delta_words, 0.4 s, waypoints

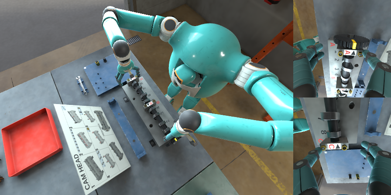R -111 663 424, 0 100 1, -85 1 -53, 99, tips 0 -60 145, 12 56 147, -12 55 146. L 137 663 108, -1 100 0, -84 0 -54, 99, tips 0 61 145, 12 -56 147, -12 -55 146. Base. Camera 822, -1 91 41, 100 1 0

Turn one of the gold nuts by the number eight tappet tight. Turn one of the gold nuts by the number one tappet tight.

R right 16 up 1 away 4 tipaway 0 close 4t500504500i500500500m500500500 L left 17 near 2 tipaway 0 close 5t500494501i500500500m500500500 B500500500
